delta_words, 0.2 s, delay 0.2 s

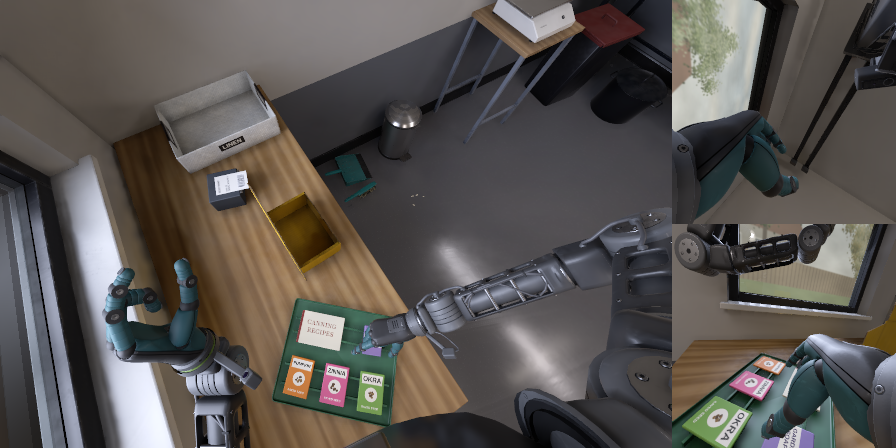R 99 766 -49, -28 84 -46, -96 -27 8, 61, tips 15 -5 124, 15 98 126, 6 44 74, -10 40 66. L -206 301 61, 16 -54 83, 57 73 36, 25, tips 15 -19 124, 16 -75 126, 6 -44 74, -10 -40 66. Base. Head -22 68. Camera 896, 0 93 38, 100 0 0

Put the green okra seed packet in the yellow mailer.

R right 12 down 22 near 49 tipnear 3 cw 5 tipright 15t500500500i500500500m500500500r500500500 L right 0 close 1t500500500i499501500m500500500r500500500 B500500500
